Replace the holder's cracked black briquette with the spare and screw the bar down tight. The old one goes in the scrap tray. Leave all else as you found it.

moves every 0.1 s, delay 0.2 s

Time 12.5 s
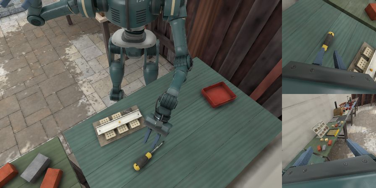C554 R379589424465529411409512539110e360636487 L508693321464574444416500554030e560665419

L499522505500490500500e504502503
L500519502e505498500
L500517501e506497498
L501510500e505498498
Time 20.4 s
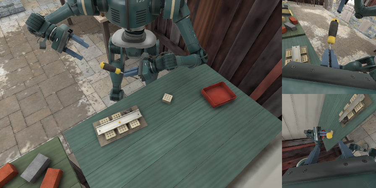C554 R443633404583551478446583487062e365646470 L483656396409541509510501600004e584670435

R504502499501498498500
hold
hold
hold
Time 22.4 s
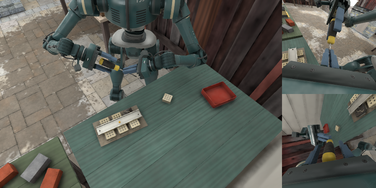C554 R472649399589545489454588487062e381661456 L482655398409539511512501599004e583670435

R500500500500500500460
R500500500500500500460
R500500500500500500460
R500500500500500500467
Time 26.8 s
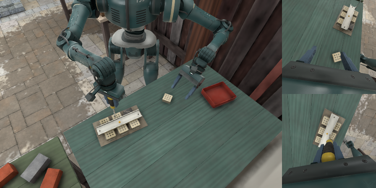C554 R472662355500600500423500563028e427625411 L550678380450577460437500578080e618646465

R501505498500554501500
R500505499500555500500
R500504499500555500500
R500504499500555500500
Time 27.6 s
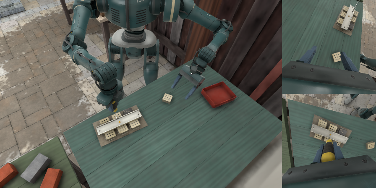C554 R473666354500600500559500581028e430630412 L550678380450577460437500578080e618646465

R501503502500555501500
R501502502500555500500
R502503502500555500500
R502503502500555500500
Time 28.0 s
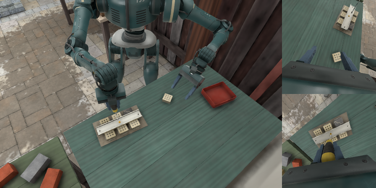C554 R473667354500600500599500512028e431633413 L550678380450577460437500578080e618646465

R502502502500554500500
R503501502500554500500
R503502501500554501500
R503501501500550501500
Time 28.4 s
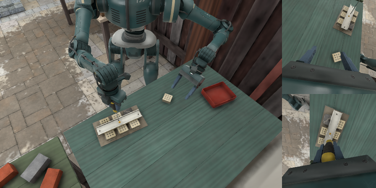C554 R474668355500600500571500429028e435639414 L550678380450577460437500578080e618646465

R502501501500533500500
R500500500499513500500e499500500
hold
hold
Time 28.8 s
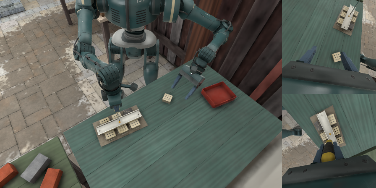C554 R475669356500600501521500402028e437641415 L550678380450577460437500578080e618646465

hold
hold
R500503500
R501507500
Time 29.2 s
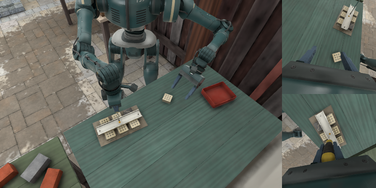C554 R475669356500600500519500402028e437640415 L550678380450577460437500578080e618646465

R501508501
R500506501
R500504500
R500504500
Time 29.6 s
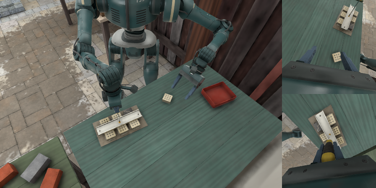C554 R475672356500600500519500402028e437642415 L550678380450577460437500578080e618646465

hold
hold
R499507499501488500500
R499510499501475500500
R498511499501468500500
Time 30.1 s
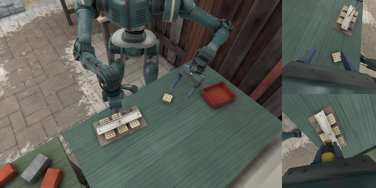C554 R475672356500600500521500402028e436641415 L550678380450577460437500578080e618646465

R498511499501468499500
R498511499501468499500
R499512499501470500500
R499512499501481500500
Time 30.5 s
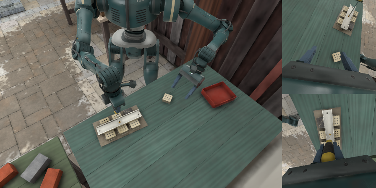C554 R474672355500600500561500421028e434640415 L550678380450576459437500578080e618646465

hold
hold
hold
R499508499501479500500
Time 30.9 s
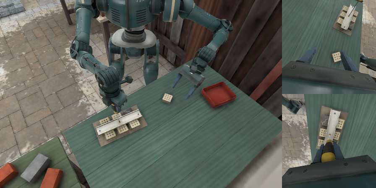C554 R474672355500600500577500437028e434639414 L550678380450576459437500578080e618646465

R499505498501457500500
R499504497501446500500e492491498
R499504498500444500500
R500503498500442500500
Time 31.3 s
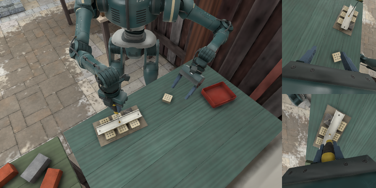C554 R474672355500600500593500463028e433638414 L550678380450577460437500578080e618646465

R500503497500441500500 L500500499
R501503497500441500500
R501504498500442500500
R502504498500443500500
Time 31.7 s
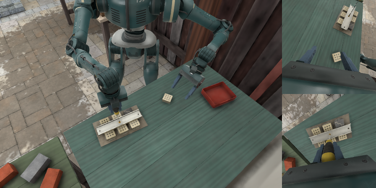C554 R474672354501600500585499553028e431634413 L550678380450577460437500578080e618646465

R502504498500442500500
R502503499500442500500
R502503500499442500500
R502503500499442500500e496494499
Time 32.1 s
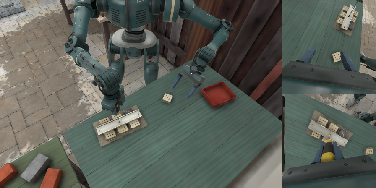C554 R475672353501600501528499596028e431631412 L550678380450577460437500578080e618646465

R502503501500441500500
R502503501500442500500
R502503502500442500500
R501504502500441500500
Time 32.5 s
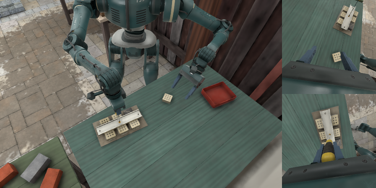C554 R476672353500600501447500585028e431629412 L550678380450577460437500578080e618646465

R500504502500442500500
R500504502500442499500
R499503502500445499500
R499500502500465500500
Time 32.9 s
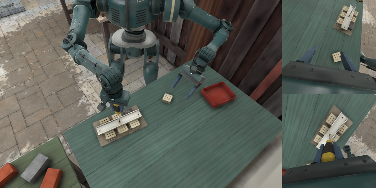C554 R477672354500600500400500506028e429627411 L550678380450577460437500578080e618646465

R500496501500490500500e497493499
R500496499500521500500e501494498
R500497497500546500500
R501499497500557500500
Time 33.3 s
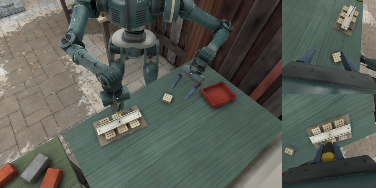C554 R476671355500600500405500467028e428626411 L550678380450577460437500578080e618646465

R500499497500558500500
R499500498500559501500
R498501498500560501500
R498500498500559500500
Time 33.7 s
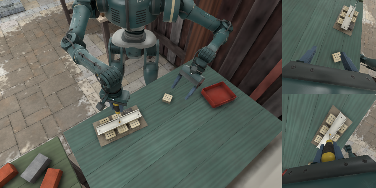C554 R476670353500600500414500550028e430627411 L550678380450577460437500578080e618646465

R498500499500559500500
R498500500500559500500
R498500500500559501500e500503501
R497499500500558501500
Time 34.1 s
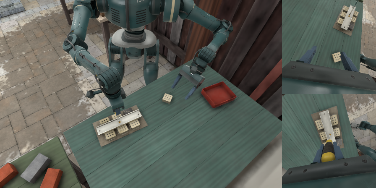C554 R475671353500600500483500599028e431630412 L550678380450577460437500578080e618646465

R497499501500559500500
R498500502500559500500
R498501502500559500500
R499500502500559500500
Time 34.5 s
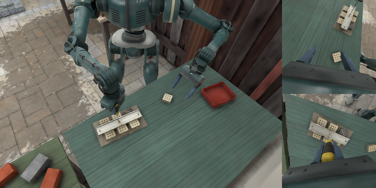C554 R474671353500600500564500577028e431632412 L550678380450577460437500578080e618646464

R499500503500559500500
R500500503500559501500
R501500503500559501500e504506502
R502500503500559500500
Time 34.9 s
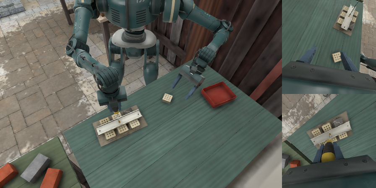C554 R474671354500600500599500511028e432635413 L550678380450577460437500578080e618646464

R501499503500559500500
R502500502500559500500
R502500501500555500500
R501504501500535500500
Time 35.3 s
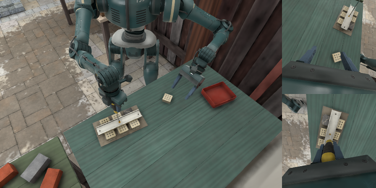C554 R474671355500600500572500431028e434639414 L550678380450577460437500578080e618646465

R501507500500513500500
hold
R500503501
hold
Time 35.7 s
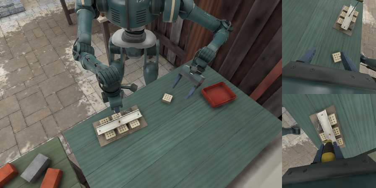C554 R475672355500600500528500404028e436642415 L550678380450577460437500578080e618646465

hold
R499503500501475500500e494495498
R498503499501451500500
R497503498501441500500
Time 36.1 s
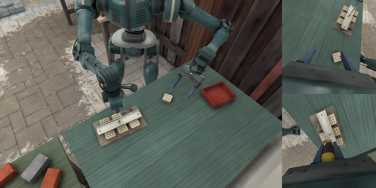C554 R475672356500600500527500404028e436642415 L550678380450577460437500578080e618646465

R498503498501440500500
R498503498501440500500
R499503497500440500500
R499503497500441500500
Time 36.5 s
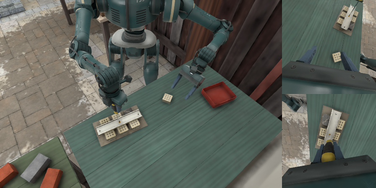C554 R474672355500600500592500460028e432637414 L550678380450577460437500578080e618646465

R500503497500439500500
R500503497500439500500e496490497
R501503497500439500500
R501503498500440500500
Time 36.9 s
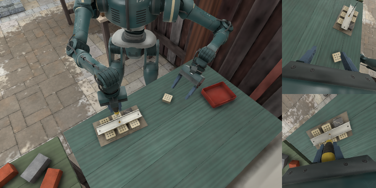C554 R474672354500600500590500544028e431634413 L550678380450577460437500578080e618646465

R502503498500440500500
R502503499500440500500
R502503499499440500500
R502503500499439500500
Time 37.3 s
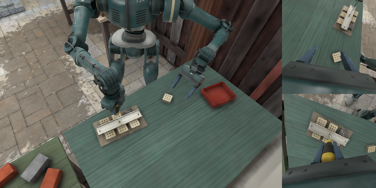C554 R475672353500600501535499594028e431631412 L550678380450577460437500578080e618646465

R502503500500440500500
R502503501500439500500e497494499
R502503501500439500500
R501503502500440499500
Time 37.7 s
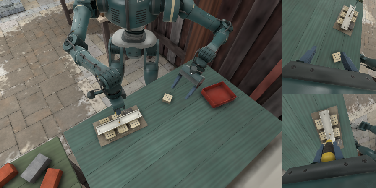C554 R476672353500600501451500587028e431629412 L550678380450577460437500578080e618646465

R500503502500440499500
R500504503500440499500
R500503502500443499500
R500500501500464499500
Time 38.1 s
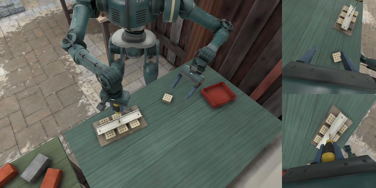C554 R476672354500600500400500508028e429627411 L550678380450577460437500578080e618646465

R500496500500490500500
R500496499500521500500
R500497498500545500500e503498499
R500500498500556500500
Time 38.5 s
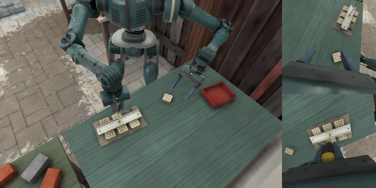C554 R476671355500600500404500472028e429627411 L550678380450577460437500578080e618646465

R500499497500558500500
R499500497500559500500
R498500498500560501500
R498500498500559500500
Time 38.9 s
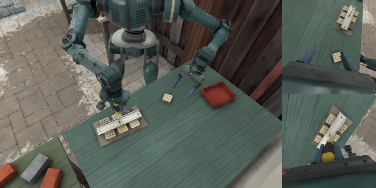C554 R476670354500600500414500550028e430627411 L550678380450577460437500578080e618646465

R498500499500558500500e500502500
R497500499500560500500
R497499500500559501500
R497500501500559500500
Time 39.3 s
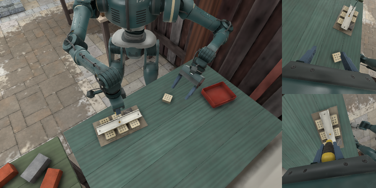C554 R476671353500600500472500596028e431629412 L550678380450577460437500578080e618646465

R498500501500559500500
R498500501500559500500
R499500502500560501500
R499500503500560500500
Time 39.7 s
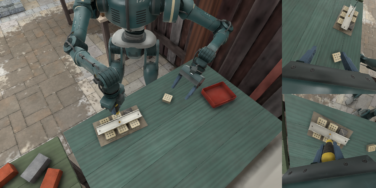C554 R474670353500600500555500584028e431631412 L550678380450577460437500578080e618646464

R499499503500559500500e500506502
R499500503500559500500
R500500503500559500500
R502501503500559500500
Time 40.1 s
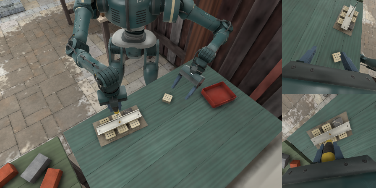C554 R474671354500600500599500511028e431635413 L550678380450577460437500578080e618646465

R502500502500560500500
R502500502500560500500
R502500502500555500500e505506502
R501503501500535500500
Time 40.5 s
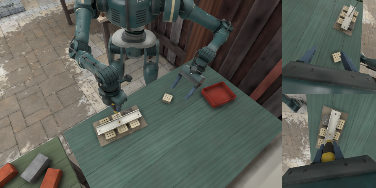C554 R474671355500600500565500424028e434640414 L550678380450577460437500578080e618646465

R501506500
R500505500500502500500
R500503501
hold
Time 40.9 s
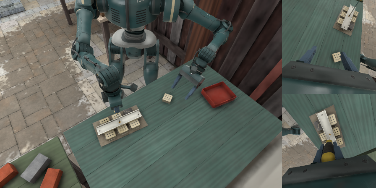C554 R475672356500600499528499404028e435641415 L550678380450577460437500578080e618646465

hold
R499503500501476500500
R498503499501451500500
R498503498501441500500
R498503498501440500500
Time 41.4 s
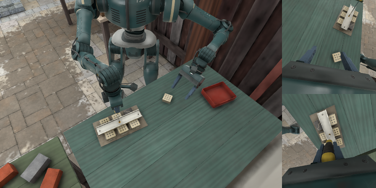C554 R475672356500600499540499408028e434641415 L550678380450577460437500578080e618646465

R498503498501440500500
R498503497501440500500
R499503497500440500500e495490497
R500503497500440500500
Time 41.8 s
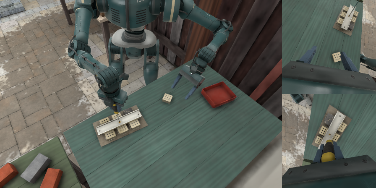C554 R474672355500600500595500470028e432637414 L550678380450577460437500578080e618646465

R500503497500440500500
R501503497500440501500
R501503498500440501500
R502503498499440500500
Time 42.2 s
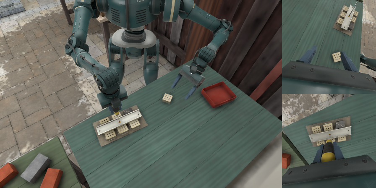C554 R474672353501600501578499562028e431632412 L550678380450577460437500578080e618646465

R502503499499440500500
R502503499500440500500
R502503499500440500500e496493500
R502503500500439500500
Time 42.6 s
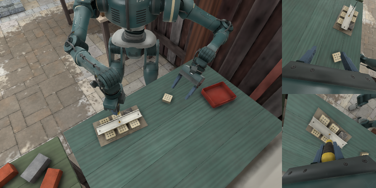C554 R475671353500600500503500600028e431630412 L550678380450577460437500578080e618646465

R502503501500440499500
R502503501500440499500
R501503502500439499500
R501503502500440499500
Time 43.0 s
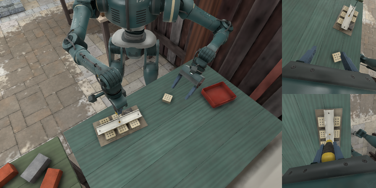C554 R476671353500600501434499575028e431628411 L550678380450577460437500578080e618646465

R500503503500440499500
R500503503500443499500
R500499502500463499500
R500496500501490499500e499494499
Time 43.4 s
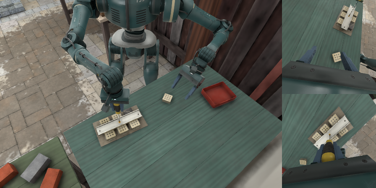C554 R476671355499600500401499487028e429627411 L550678380450577460437500578080e618646465

R500495499501521499500e502495498
R501497498500545500500e503499500
R500500497500557501500
R500500497500559500500
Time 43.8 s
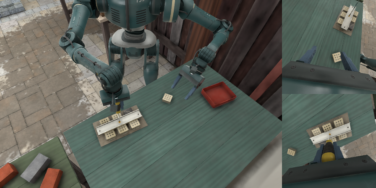C554 R476670355500600501402500479028e428625411 L550678380450577460437500578080e618646465

R499500497499559500500
R498500498500559501500
R497500499500558501500
R497500499500559500500
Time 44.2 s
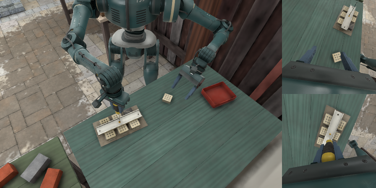C554 R476670353500600500420500560028e430627411 L550678380450577460437500578080e618646465

R497499499500559500500e499501500
R497500500500560500500
R498500500500559501500
R498500501500559500500
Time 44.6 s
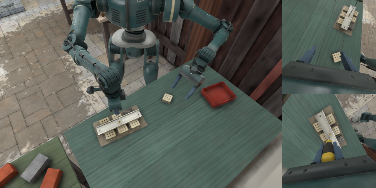C554 R475670353500600500493500600028e430629412 L550678380450577460437500578080e618646465

R498500502500560500500
R498500502500560500500
R499500502500559500500
R499499503500559500500
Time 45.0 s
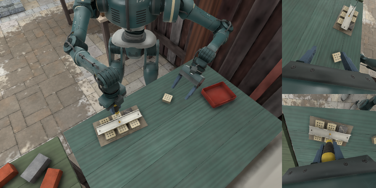C554 R474670353500600500572500569028e430632412 L550678380450577460437500578080e618646465

R500500503500560500500
R501500503500559500500e503506501
R501500503500559501500
R501500502500558500500
